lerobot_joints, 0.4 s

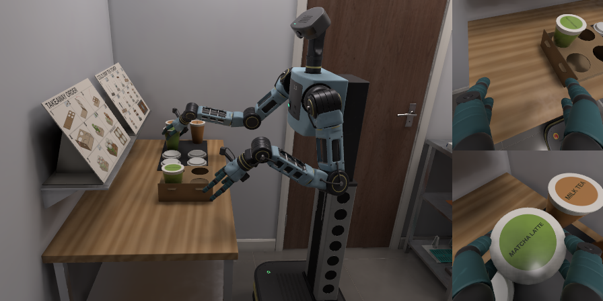R joints 35 11 -3 66 -20 -68 136, 663 -415 101, 50 -50 -71, -71 -71 0, 80, tips 19 -47 131, 19 49 132, -19 43 132, -19 -42 132. L joints -14 12 20 133 37 -81 67, 449 292 150, 67 -24 -71, -34 -94 0, 112, tips 19 66 131, 19 -66 131, -19 -66 131, -19 66 131. Torso joints 793. Base. Camera 488 1390 717, -6 -93 -37, -100 6 2
{"right_j1.pos": 35.1, "right_j2.pos": 11.2, "right_j3.pos": -2.6, "right_j4.pos": 66.1, "right_j5.pos": -20.2, "right_j6.pos": -68.1, "right_j7.pos": 135.8, "right_grip.pos": 72, "right_thumb_x.pos": 18.9, "right_thumb_y.pos": -47.3, "right_thumb_z.pos": 131.4, "right_index_x.pos": 18.6, "right_index_y.pos": 49.3, "right_index_z.pos": 131.6, "right_middle_x.pos": -18.6, "right_middle_y.pos": 42.8, "right_middle_z.pos": 132.4, "right_ring_x.pos": -18.6, "right_ring_y.pos": -42.1, "right_ring_z.pos": 132.3, "left_j1.pos": -13.9, "left_j2.pos": 11.5, "left_j3.pos": 20.2, "left_j4.pos": 133.1, "left_j5.pos": 37.5, "left_j6.pos": -81.1, "left_j7.pos": 66.6, "left_grip.pos": 100, "left_thumb_x.pos": 18.6, "left_thumb_y.pos": 66.1, "left_thumb_z.pos": 131.2, "left_index_x.pos": 18.6, "left_index_y.pos": -66.3, "left_index_z.pos": 131.1, "left_middle_x.pos": -18.6, "left_middle_y.pos": -66.3, "left_middle_z.pos": 131.2, "left_ring_x.pos": -18.6, "left_ring_y.pos": 66.1, "left_ring_z.pos": 131.2, "t1.pos": 793.3, "forward.pos": 0.0, "left.pos": 0.0, "turn_left.pos": 0.0}

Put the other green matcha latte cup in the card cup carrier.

{"right_j1.pos": 35.8, "right_j2.pos": 12.0, "right_j3.pos": -3.4, "right_j4.pos": 69.1, "right_j5.pos": -18.8, "right_j6.pos": -71.5, "right_j7.pos": 134.8, "right_grip.pos": 54, "right_thumb_x.pos": 18.8, "right_thumb_y.pos": -16.3, "right_thumb_z.pos": 126.7, "right_index_x.pos": 18.6, "right_index_y.pos": 0.2, "right_index_z.pos": 121.2, "right_middle_x.pos": -18.6, "right_middle_y.pos": 1.0, "right_middle_z.pos": 122.5, "right_ring_x.pos": -18.6, "right_ring_y.pos": -0.8, "right_ring_z.pos": 122.3, "left_j1.pos": -14.0, "left_j2.pos": 11.5, "left_j3.pos": 20.4, "left_j4.pos": 133.2, "left_j5.pos": 37.6, "left_j6.pos": -81.0, "left_j7.pos": 66.5, "left_grip.pos": 100, "left_thumb_x.pos": 18.6, "left_thumb_y.pos": 65.9, "left_thumb_z.pos": 131.5, "left_index_x.pos": 18.6, "left_index_y.pos": -66.4, "left_index_z.pos": 130.8, "left_middle_x.pos": -18.6, "left_middle_y.pos": -66.1, "left_middle_z.pos": 130.7, "left_ring_x.pos": -18.6, "left_ring_y.pos": 66.0, "left_ring_z.pos": 130.6, "t1.pos": 793.4, "forward.pos": 0.0, "left.pos": -0.1, "turn_left.pos": 0.0}
